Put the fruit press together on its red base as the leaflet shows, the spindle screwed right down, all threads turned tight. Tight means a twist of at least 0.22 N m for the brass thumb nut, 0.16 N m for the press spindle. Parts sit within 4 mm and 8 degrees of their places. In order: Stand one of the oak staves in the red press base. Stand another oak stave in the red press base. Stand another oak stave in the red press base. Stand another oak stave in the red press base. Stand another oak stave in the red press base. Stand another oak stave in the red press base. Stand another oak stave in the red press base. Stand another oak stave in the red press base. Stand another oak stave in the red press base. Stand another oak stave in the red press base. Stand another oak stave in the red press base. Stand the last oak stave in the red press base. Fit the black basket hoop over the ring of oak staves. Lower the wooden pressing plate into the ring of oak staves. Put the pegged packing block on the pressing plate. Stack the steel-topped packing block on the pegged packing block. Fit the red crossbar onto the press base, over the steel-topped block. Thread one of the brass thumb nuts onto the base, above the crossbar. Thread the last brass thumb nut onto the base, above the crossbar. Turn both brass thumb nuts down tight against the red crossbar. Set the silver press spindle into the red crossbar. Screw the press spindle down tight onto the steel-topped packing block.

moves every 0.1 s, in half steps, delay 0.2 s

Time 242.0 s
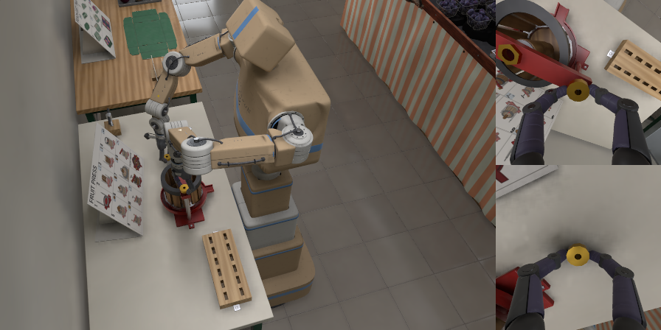C550 R410879574501600500524499597030t500476646i500522646e433766600 L444826490500600500573500431029t500523645i500477646e468732449

R503486499
R503476499
R503464499
R505452498500498500500
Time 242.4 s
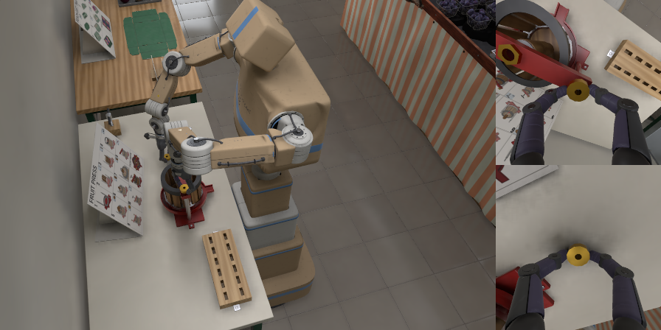C550 R410879574501600500523499597029t500477646i500522646e433766601 L444826490500600500573500431029t500523645i500477646e468732449

R507434494500490500500
R511420487500480500500
R514414480500470500500
R516414476500464500500
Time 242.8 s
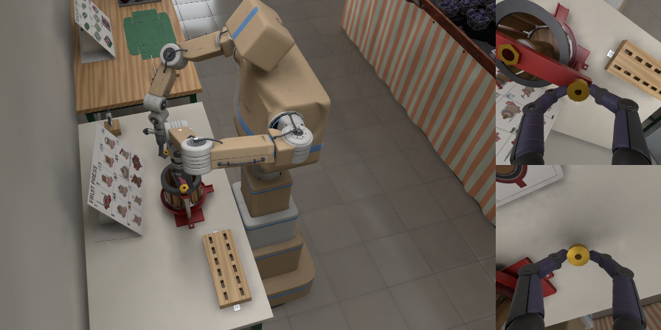C550 R410870574500600500521500598029t500477646i500522646e430759605 L444826490500600500573500431029t500523645i500477646e468732449

R516414474501462498500
R516414474501462498500
R518414475501462498500
R518414475501462498500
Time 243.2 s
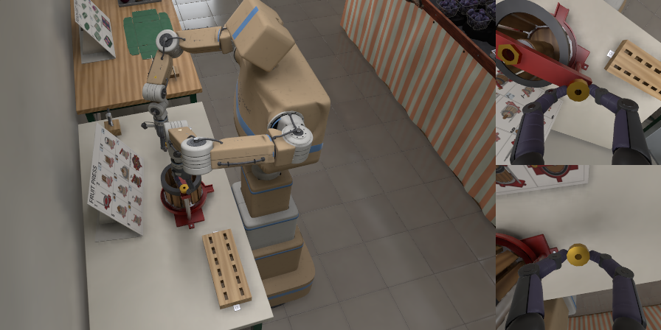C550 R412854570499600500500500600029t500477646i500522646e428746608 L444826490500600500573500431029t500523645i500477646e468732449

R516416474501464498500
R517416472500462500500
R520420471500462500500
R524430466500462500500
